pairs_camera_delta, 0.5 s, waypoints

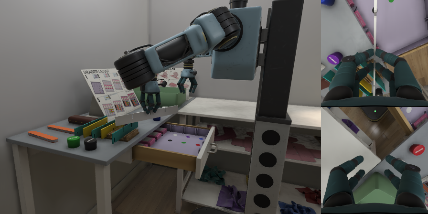R 165 -101 1246, -2 98 22, -92 7 -38, 46, tips 19 -31 131, 19 32 131, -19 31 131, -19 -31 131. L -46 15 898, -2 97 23, 62 19 -76, 0, tips 19 7 129, 19 -6 130, -19 -6 130, -19 7 130. Base. Camera 384, 2 -98 -21

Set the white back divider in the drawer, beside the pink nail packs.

R: position x=+0 y=+0 z=+1 rotation rx=-0.1 ry=+0.0 rz=+0.0 thumb thumb_x=+0 thumb_y=+0 thumb_z=+0 index index_x=+0 index_y=+0 index_z=+0 middle middle_x=+0 middle_y=+0 middle_z=+0 ring ring_x=+0 ring_y=+0 ring_z=+0 | L: position x=+48 y=+48 z=+68 rotation rx=+1.2 ry=-28.7 rz=-7.5 thumb thumb_x=+0 thumb_y=-24 thumb_z=-15 index index_x=+0 index_y=+36 index_z=-29 middle middle_x=+0 middle_y=+36 middle_z=-29 ring ring_x=+0 ring_y=-37 ring_z=-29 | base forward=+0 left=+0 turn_left=+0.0
